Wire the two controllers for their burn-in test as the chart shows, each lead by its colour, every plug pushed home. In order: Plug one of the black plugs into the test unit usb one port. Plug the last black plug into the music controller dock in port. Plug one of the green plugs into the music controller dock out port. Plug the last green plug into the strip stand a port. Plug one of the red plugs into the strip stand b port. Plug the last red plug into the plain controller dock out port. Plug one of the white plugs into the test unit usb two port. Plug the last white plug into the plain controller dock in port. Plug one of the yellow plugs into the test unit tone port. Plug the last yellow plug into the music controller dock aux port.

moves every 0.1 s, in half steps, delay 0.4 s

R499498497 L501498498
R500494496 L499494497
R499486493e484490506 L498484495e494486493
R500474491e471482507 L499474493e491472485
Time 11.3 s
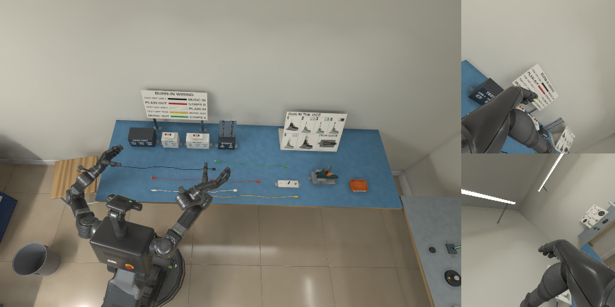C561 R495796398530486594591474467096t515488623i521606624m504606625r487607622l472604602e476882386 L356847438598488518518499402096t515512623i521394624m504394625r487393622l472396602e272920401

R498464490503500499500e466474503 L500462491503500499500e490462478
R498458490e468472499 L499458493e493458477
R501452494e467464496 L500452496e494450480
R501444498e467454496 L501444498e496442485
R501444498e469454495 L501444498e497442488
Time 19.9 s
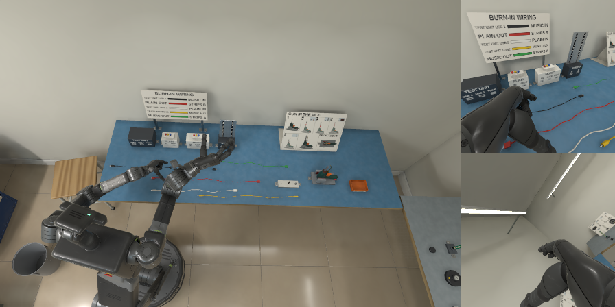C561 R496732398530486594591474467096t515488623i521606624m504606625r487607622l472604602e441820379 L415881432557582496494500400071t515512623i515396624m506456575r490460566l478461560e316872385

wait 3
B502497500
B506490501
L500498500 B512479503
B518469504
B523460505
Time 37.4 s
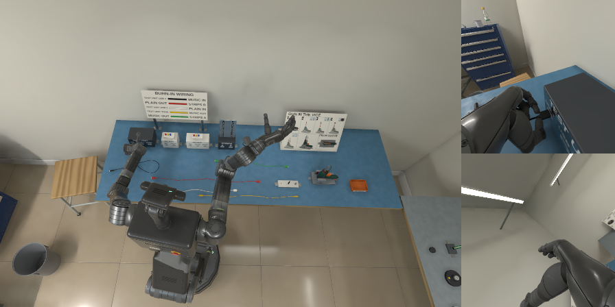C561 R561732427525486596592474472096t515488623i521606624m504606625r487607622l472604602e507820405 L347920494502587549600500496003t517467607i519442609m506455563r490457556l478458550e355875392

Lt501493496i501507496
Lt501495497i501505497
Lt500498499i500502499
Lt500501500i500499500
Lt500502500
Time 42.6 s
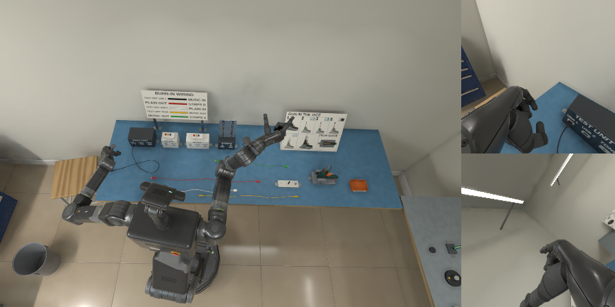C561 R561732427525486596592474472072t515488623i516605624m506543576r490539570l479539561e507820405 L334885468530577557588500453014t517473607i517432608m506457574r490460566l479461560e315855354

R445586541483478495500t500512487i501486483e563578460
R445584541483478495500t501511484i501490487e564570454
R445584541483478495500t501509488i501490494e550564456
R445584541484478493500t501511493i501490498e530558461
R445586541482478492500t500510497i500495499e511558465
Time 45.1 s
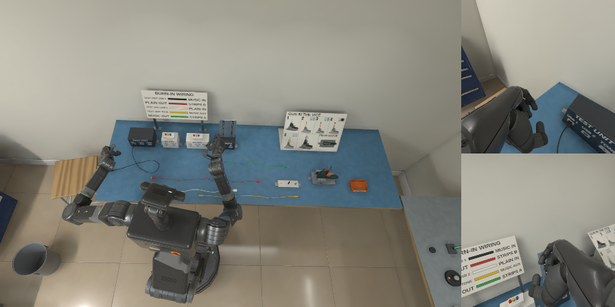C561 R486838463452553569562465570011t517529606i517565608m506543574r490540566l478539560e521882367 L334885468530577557588500453014t517473607i517432608m506457574r490460566l479461560e315855354

R435586504483480495500
R435586504484478493500e493496510
R435588504484478493500e505488518
R437588505484480493500e497488521
R437588505484480493500
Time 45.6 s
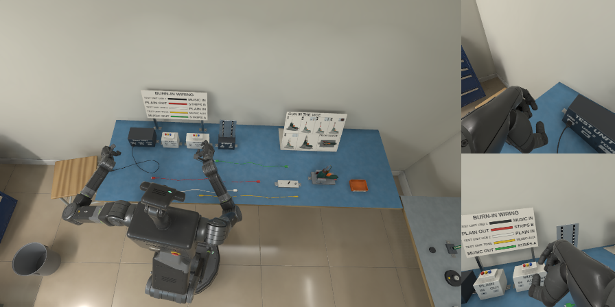C561 R466865463443567548544475586011t517529606i517565608m506543574r490540566l478539560e519884364 L334885468530577557588500453014t517473607i517432608m506457574r490460566l479461560e315855354

R435588504484480493500
R437586503485480495500
R439580504485480495500
R446572503487482494500
R457558503489486495500
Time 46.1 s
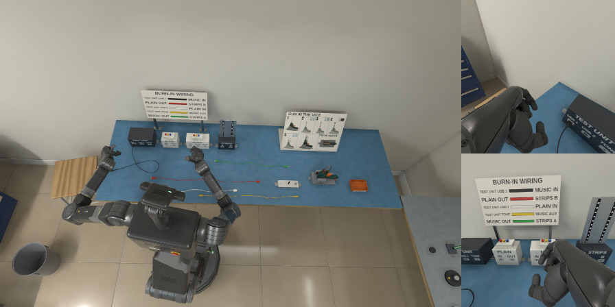C561 R448889464441576526525487596011t517529606i517565608m506543574r490540566l478539560e517882368 L334885468530577557588500453014t517473607i517432608m506457574r490460566l479461560e315855354

R471542501493492497500
R487518501496496498500
R496502498
hold
hold
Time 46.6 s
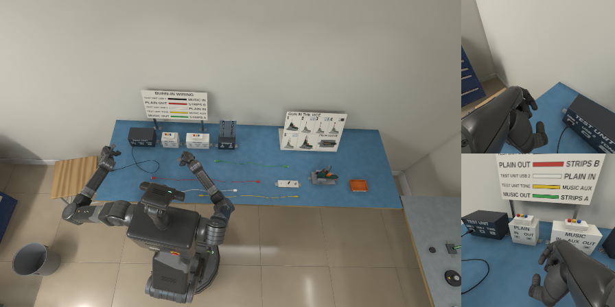C561 R434908464442581508510498599011t517529606i517565608m506543574r490540566l478539560e507880374 L333885468530577557588500453014t517473607i517432608m506457574r490460566l479461560e315855354

hold
hold
R503496499
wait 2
R503498499
hold
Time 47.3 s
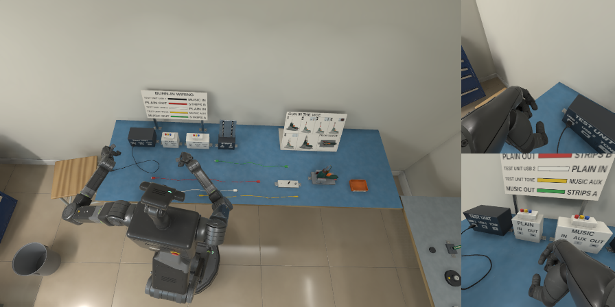C561 R431912464443582504507500600011t517529606i517565608m506543574r490540566l478539560e505880375 L334885468530577557588500453014t517473607i517432608m506457574r490460566l479461560e315855354

R503498499
B500505504
B500513511
B500524520
B500534528
B499542535
B498548540
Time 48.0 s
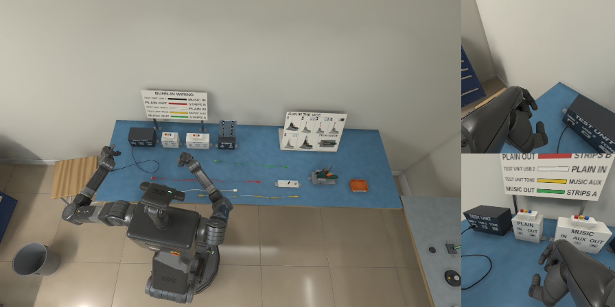C561 R431912464443582504507500600011t517529606i517565608m506543574r490540566l478539560e505880375 L333885468530577557588500453014t517473607i517432608m506457574r490460566l479461560e314855354

B498553544
B498555546
B498555546
B498554545
B499551543
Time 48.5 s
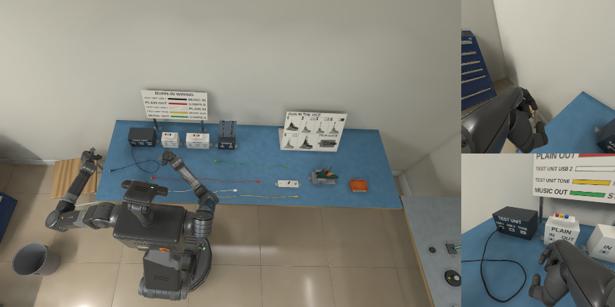C561 R398912465443582497496500600011t517529606i517565608m506543574r490540566l478539560e481880385 L300886458524577560593500463014t517473607i517432608m506457574r490460566l479461560e294855343

B499544537
B499537531
B499529524
B500518516
B500508507
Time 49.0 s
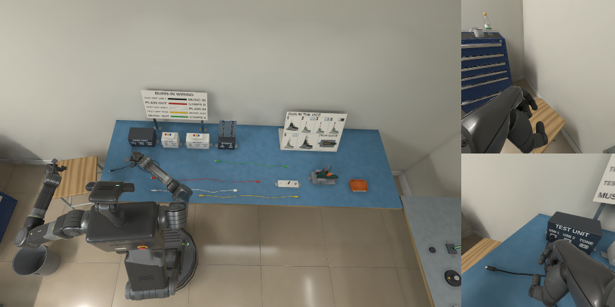C561 R347912459444582488479500598011t517529606i517565608m506543574r490540566l478539560e443880394 L252886436514577563598500479014t517473607i517432608m506457574r490460566l479461560e266855321

hold
hold
hold
hold
hold
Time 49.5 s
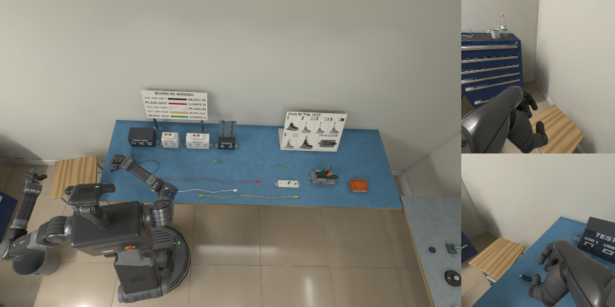C561 R324912453445582484471500596011t517529606i517565608m506543574r490540566l478539560e426880396 L231886422509577564599500487014t517473607i517432608m506457574r490460566l479461560e254855310

hold
hold
hold
R487526494502500495500
R472554490502500490500
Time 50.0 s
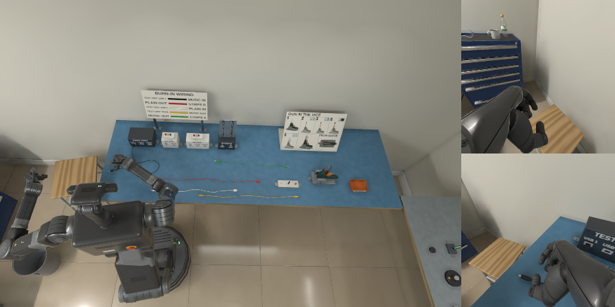C561 R325912453445582484472500596011t517529606i517565608m506543574r490540566l478539560e426880396 L232886423509577564599500487014t517473607i517432608m506457574r490460566l479461560e254855310

R464566487503500488500e459492499
R471562492504500491500e470482513
R485550495e482482516
R496538498501500498500e492488514
R503518499e496492509
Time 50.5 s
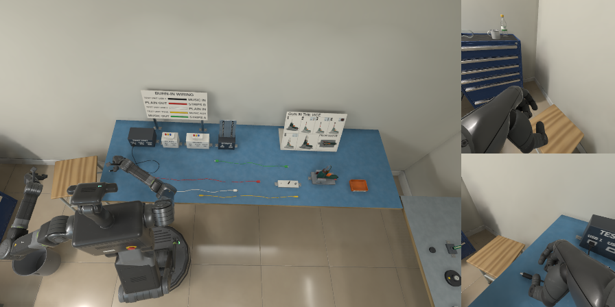C561 R322917452448584484471500596011t517529606i517565608m506543574r490540566l478539560e422880395 L232885423508577564599500487014t517473607i517432608m506457574r490460566l479461560e254855310

hold
R503500499
Rt500503500i500497500
Rt500505500i500495500
Ri501495500
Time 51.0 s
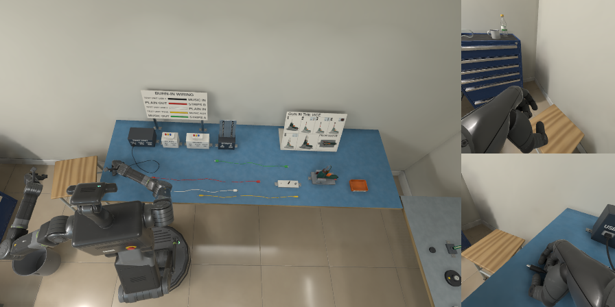C561 R318929451452586485471500596011t517529606i517565608m506543574r490540566l478539560e418877398 L232885423509577564599500487014t517473607i517432608m506457574r490460566l479461560e254856310

Ri501495500
Ri501495500
Rt500501500i500495500
Rt500502500i500495500
Rt499500500i500499500
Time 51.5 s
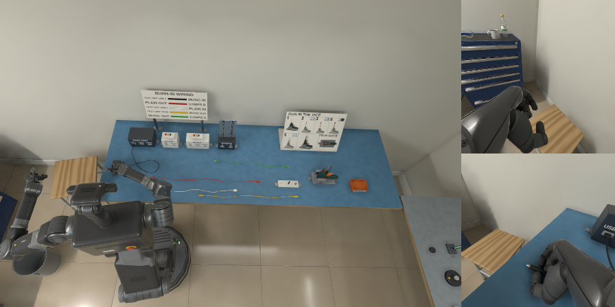C561 R318929451452587486471500596005t518532606i518561608m506543574r490540566l478539560e418877398 L232885423509577564599500487014t517473607i517432608m506457574r490460566l479461560e254855310

Rt500501499i500498499r500500499l501500499
Rt501504498i501496498m500500497r500500497l501500498
Rt501505497i501495497l501500497
Rt500504498i501496498m500500497r500500497
Rt500503499m500500497r500500497l501500497
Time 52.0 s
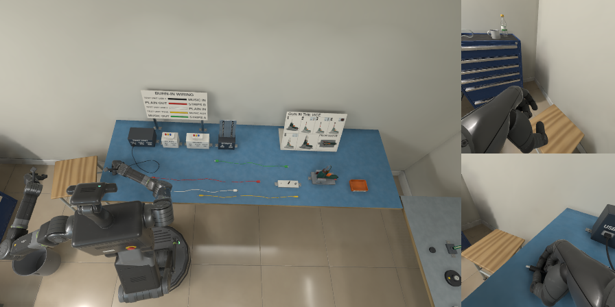C561 R318929451452587486471500596001t518534606i519556608m506543574r490540566l478539560e418877398 L232885423509577564599500487014t517473607i517432608m506457574r490460566l479461560e254855310

Ri500498500m500500497r500500497
Rm500500497l500500498
R502494501500502500500i500497499m500500497r500501498l500501499
R504466500500508500500t500505498i501495497m500500497r500501498l500501498
R511432500501516503500t500504498i501495497m500500497r500501498
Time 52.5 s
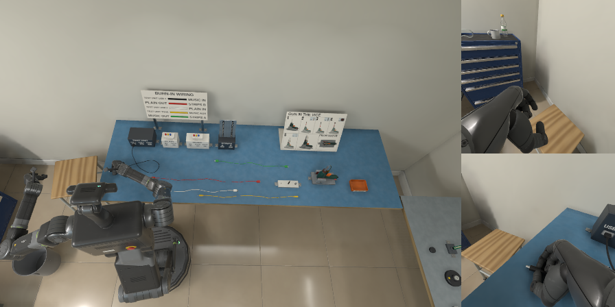C561 R318929451452587486471500596000t518535606i519555607m506544570r490540562l479539556e418877398 L232885423509577564599500487014t517473607i517432608m506457574r490460566l479461560e254855310

R534410502501526503500t500505498m500501498r500501498l500501498
R561412505501534503500t501506497i501494497m500501498r500501498
R584426508500538504500t501507497i501493497r500501498e552516490
R595438511500540504500t501508496i501492496l500501499e558516488
R603450515500540504500t501509496i502492495r499501499e557516486
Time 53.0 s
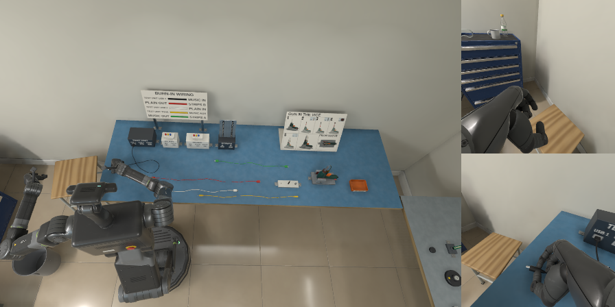C561 R319923451451586488477500597000t518535606i519555608m507544565r490541559l479540553e419877397 L232886423509577564599500487014t517473607i517432608m506457574r490460566l479461560e254855310

R605456514500538504500t501510495i502491494m500501499e552514481
R607458514501538503500r500501499e549510482
R607458514501540503500t501511495i501490494r500501499e544508484
R607460514499540502500e541506485
R607460514498540504500e539504486
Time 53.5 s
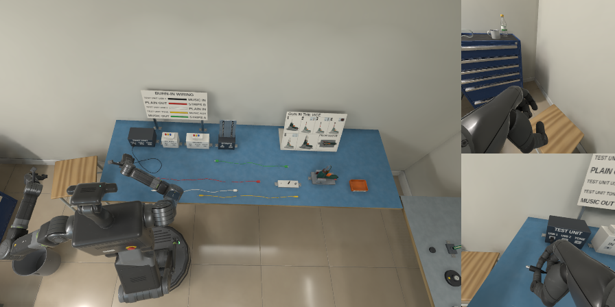C561 R342903455447584508514499599000t518535606i519555608m507545563r490542557l478542551e433882394 L232885423509577564599500487014t517473607i517432608m506457574r490460566l479461560e254855310

R610468513500540504500e540502485
R614478515501540503500e542502484
R613490517500540500500e540502483
R613500517498540499500e536502483
R611514516496540498500e535502480
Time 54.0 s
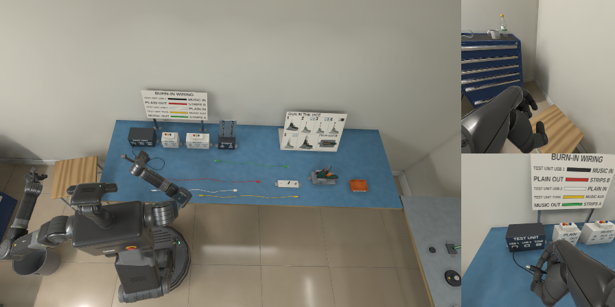C561 R370893459450582527547500588000t518535606i519555608m507546563r490543556l478542551e445884390 L232885423509577564599500487014t517473607i517432608m506457574r490460566l479461560e254855310

R610524518496540498500t501509496i502491495e533502480
R608530517496540498500t501510495i502490494e529502480
R606532516496540498500t501507497i501493496e526502481
R606532516496538498500t500505498i500495497e522500484
R606532518496538498500e519498487
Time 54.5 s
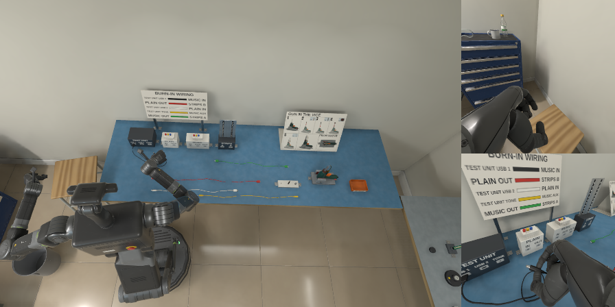C561 R399893464462583542575501566000t518535606i519555608m507546563r490543556l478542551e456884385 L232885423509577564599500487014t517473607i517432608m506457574r490460566l479461560e254855310

R605534520496540498500t501505498e515496491
R601538523496540498500t501506497e507496499
R592548534497540497500e493498510
R578558545497540497500t501507497i501494497
R546562555496536498500t501508496i502493496
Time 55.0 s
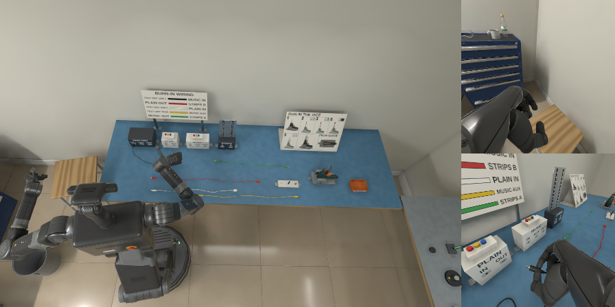C561 R427901469479584550593502536000t517535606i519555608m507546563r490543556l478542551e463885380 L232885422509577564599500487014t517473607i517432608m506457574r490460566l479461560e254855310

R518558563496532498500i502492495
R500542559498522499500t501510495i502491494
R496526549498512499500i501490494
R498510530
hold
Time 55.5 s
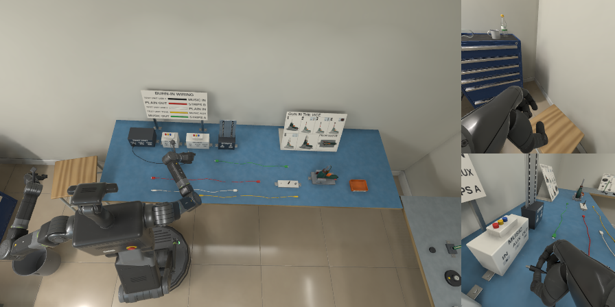C561 R447915480498586551600501502000t518535606i519555608m507546563r490543556l478542551e459884384 L232885422509577564599500487014t517473607i517432608m506457574r490460566l479461560e254855310

Rt501509495i501491495
Rt501506497i500494497
R502498501500502500500t501505497i500495497
R504498511492506499500t501505498
R507498518485510500500
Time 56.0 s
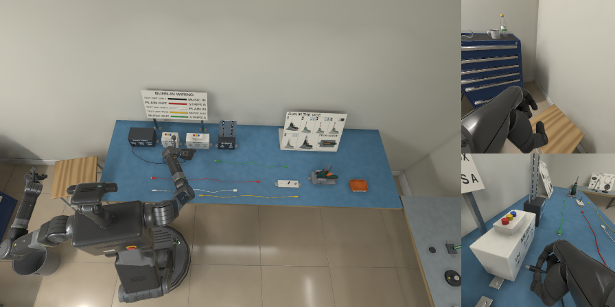C561 R447921488503587549600500494000t518535606i520555608m507546563r490543556l478542551e450881393 L232886423509577564599500487014t517473607i517432608m506457574r490460566l479461560e254855310

R506496520485508500500
R504498515491506500500
R502498510
R503498508
R503498508500500500500
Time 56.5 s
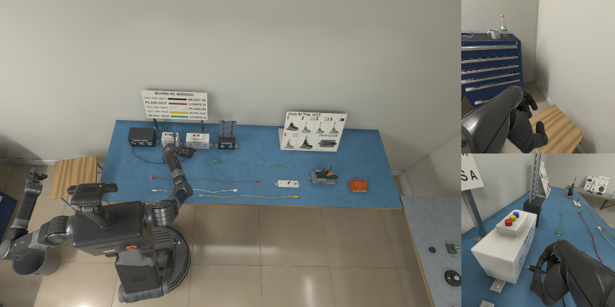C561 R447920490505589545600499490000t518535606i519555608m507546563r490543556l478542551e447878397 L232885423509577564599500487014t517473607i517432608m506457574r490460566l479461560e254855310

hold
R501498503t501506497
Rt501505497
hold
Rt501506497i501494497
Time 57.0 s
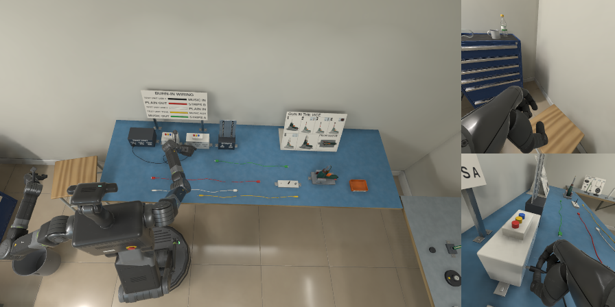C561 R448920493506591541599499487001t518535607i519555608m507546563r490543556l478542551e444875401 L232885423509577564599500487014t517473607i517432608m506457574r490460566l479461560e254855310

R502500501t501508496i501493496
Rt502511494i502490494
hold
R504500502t501512494i502489493
Rt502514493i502487492
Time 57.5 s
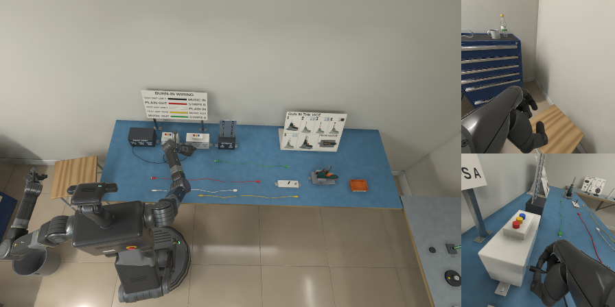C561 R447920493506591541599499488001t518535606i519555608m507546563r490543556l478542551e444875402 L232885423509577564599500487014t517473607i517432608m506457574r490460566l479461560e254855310

R500498504502500501500t502516491i502485490
R500498504t503518489i503483488
R504500506502498501500t503520488i504482487
Rt503521487i504481486
R505498509
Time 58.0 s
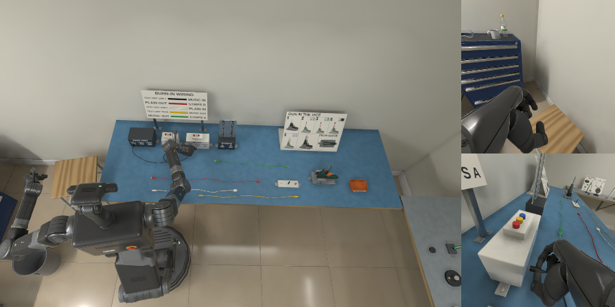C561 R448920493506591541599499488000t518535606i520555608m507546563r490543556l478542551e443875402 L232885423509577564599500487014t517473607i517432608m506457574r490460566l479461560e254855310

R503498512503500499500 L502498501
R502498514
R502500514
R504498517502500501500
R503498519
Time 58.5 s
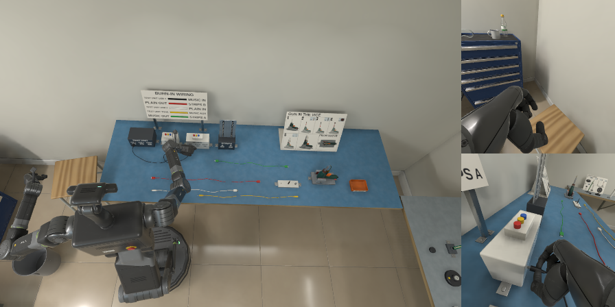C561 R447920494506590542599499489000t517535606i519555608m507546563r490543556l478542551e444875402 L232885422509577564599500487014t517473607i517432608m506457574r490460566l479461560e254855310

R502498516502500501500
hold
hold
hold
R502498505500498500500
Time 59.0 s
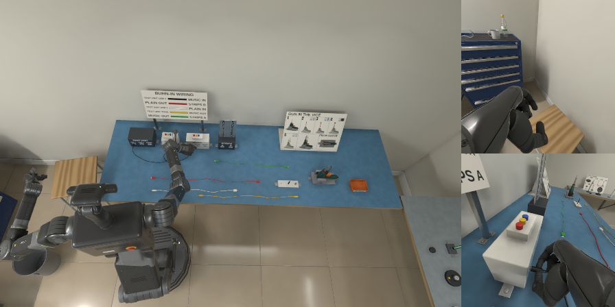C561 R448920496506590544599499488000t515536606i519555609m507546563r490543556l478542551e443874403 L232885422509577564599500487014t517473607i517432608m506457574r490460566l479461560e254855310

R502498501500496500500
R503498497502494501500
R502498495500494500500t506520488i504480485
R502498495
Rt505516491i504484488l500500499
Rt503512494i502488492m500500499r500501499
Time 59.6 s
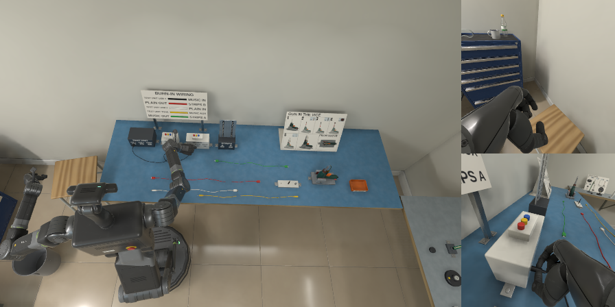C561 R448920496505590544599499490000t516536606i519555609m507546563r490543556l478542551e443874402 L232885422509577564599500487014t517473607i517432608m506457574r490460566l479461560e254855310

hold
Rt502510495i502490494
R503498499502500501500t500503499i499496498m500500501r500499500
Rt499500500i499500500m500500501
Rt500499500i500501500
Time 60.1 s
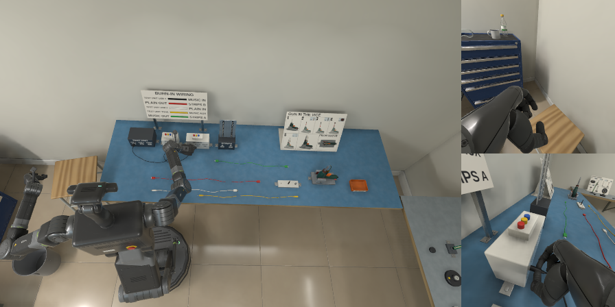C561 R447920495504590544600499492000t518535606i519555609m507546563r490543556l478542551e444875401 L232886423509577564599500487014t517473607i517432608m506457574r490460566l479461560e254855310

Rt500498500i500502500
R503500499t500497500i499503499
Rt500494500i499507499m500499502r500500502l500499501
Rt500493500i499508499m500499505r500498506l501497503
Rt500497499m500500506r500499504l500499504
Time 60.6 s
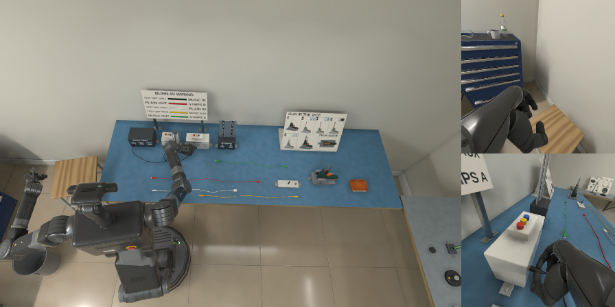C561 R448920495504589545600499492002t518534607i519556609m507546563r490543555l478542550e445875401 L232886423509577564599500487014t517473607i517432608m506457574r490460566l479461560e254855310

Rt500501500m500500506r500497504l501498505
Rt500502500m500500506r500499505l501499505
Rm500499505
R503498499l500501503
Rr500500502l500500502
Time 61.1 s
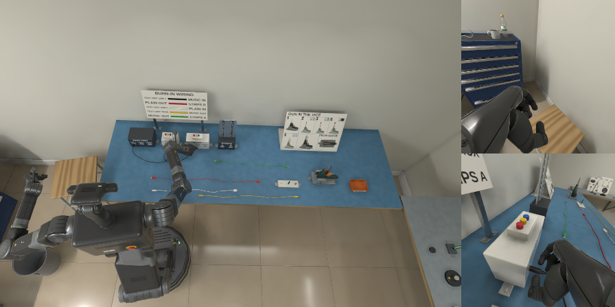C561 R448920495504589545600499492013t517527607i517565608m507545568r490541560l478540554e445875401 L232885423509577564599500487014t517473607i517432608m506457574r490460566l479461560e254855310

R503492497
R502470486i500499500r500500501e518502495
R502446475500498500500e531506485
R504442467502488501500e545514472
R505452463503478503500t500497500i500503500
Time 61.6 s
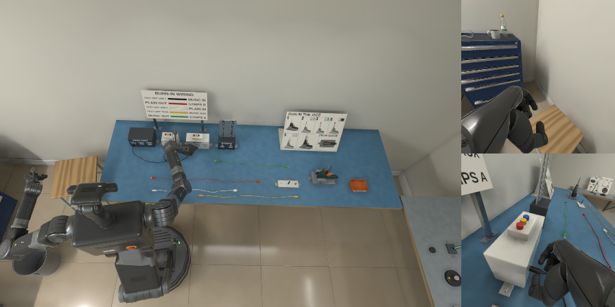C561 R448920495504589545600499492011t518529607i517565608m507544574r490540565l478539559e445875401 L232886423509577564599500487014t517473607i517432608m506457574r490460566l479461560e254855310

R507464464505468504500
R511470465507464505500
R518476469507464503500
R524482469507464503500
R532488472507462505500
